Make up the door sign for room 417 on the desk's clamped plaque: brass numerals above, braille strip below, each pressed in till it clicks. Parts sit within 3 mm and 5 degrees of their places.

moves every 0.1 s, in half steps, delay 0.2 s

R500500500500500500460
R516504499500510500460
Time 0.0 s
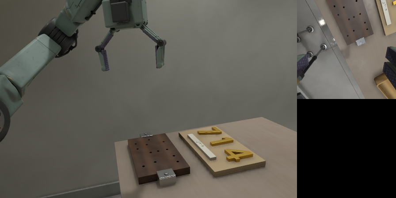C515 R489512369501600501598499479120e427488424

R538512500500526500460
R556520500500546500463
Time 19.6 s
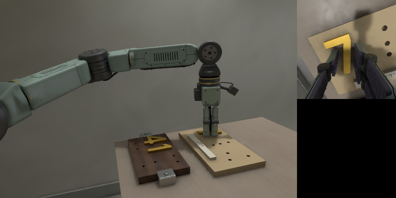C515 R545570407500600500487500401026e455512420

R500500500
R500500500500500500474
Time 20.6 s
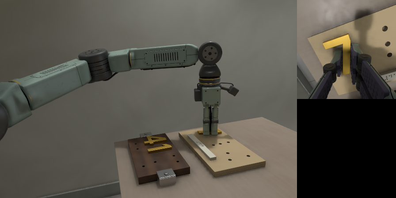C515 R545570406500600500487500401013e455512420

R500472500
R494458495
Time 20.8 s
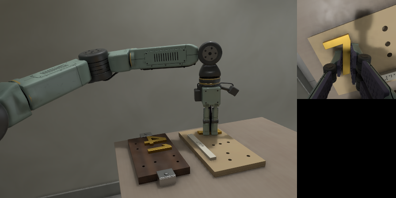C515 R545570406500600500487500401012e455512420

R485456486
R469464471
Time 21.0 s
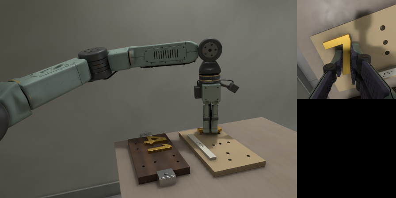C515 R544565406500600500487500401012e455510419

R452470455
R440480443
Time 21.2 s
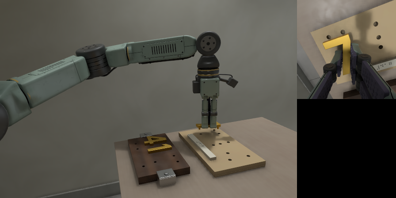C515 R543562404500600500487500401012e454508420

R435488437
R434494436499498502500
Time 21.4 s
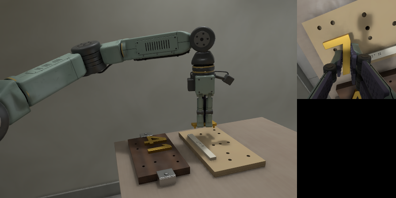C515 R537559399501600501487501401012e451506421

R430496433
R430500433e469496514
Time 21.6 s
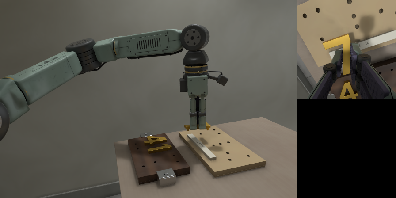C515 R530558392501600501487501401012e446504423

R432504434
R434510436
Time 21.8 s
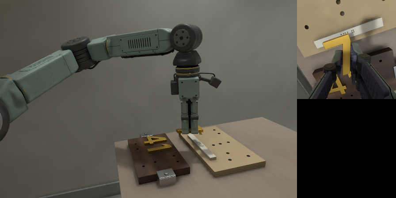C515 R523558385501600501487501401012e442502424

R434516436
R443522446
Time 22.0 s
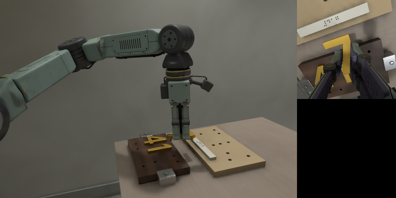C515 R516559379501600501487501401012e439502426

R461524465
R481520482
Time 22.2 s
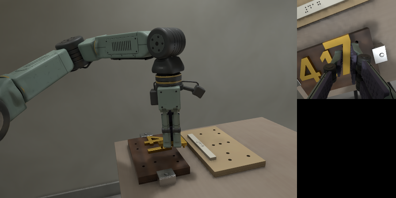C515 R507561371501600501487501401012e436501427

R493510492
hold
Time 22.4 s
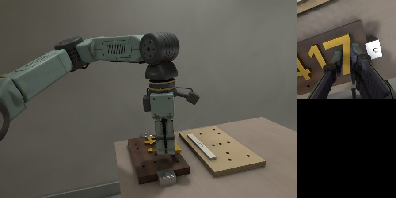C515 R505563369500600501487501401012e436501427

hold
hold
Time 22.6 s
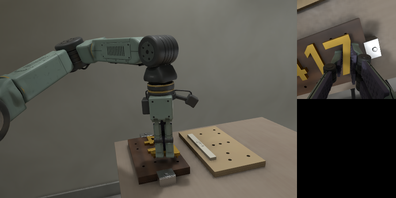C515 R505564368500600500487500401012e436502427

R500506500
R501514498
R501516498
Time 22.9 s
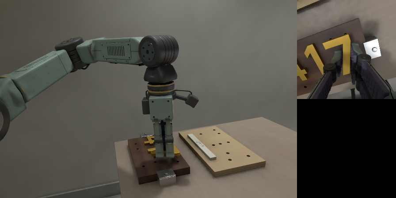C515 R505565368500600500487500401012e436502427

R500516500
R500518500
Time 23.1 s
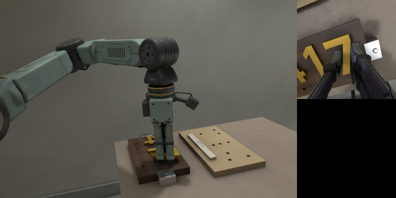C515 R505566368500600500487500401012e437503427

R500522500
R500528500
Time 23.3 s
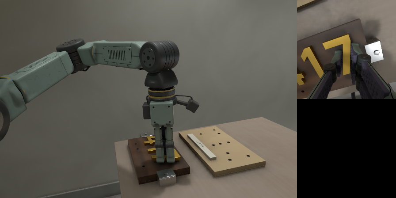C515 R505568368500600500487500401012e437504427

R500538500
R500540500
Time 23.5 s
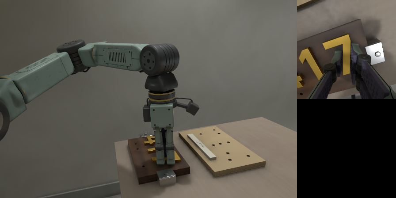C515 R505569368501600500487501401012e437504427

R500534500
R500516500
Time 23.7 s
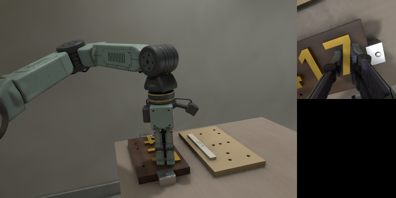C515 R505569368501600500488500401013e437504427

R500500500
R500496500
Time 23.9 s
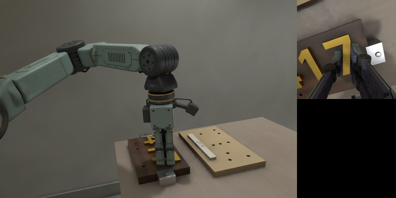C515 R505569368501600500488500401012e437504427

hold
hold
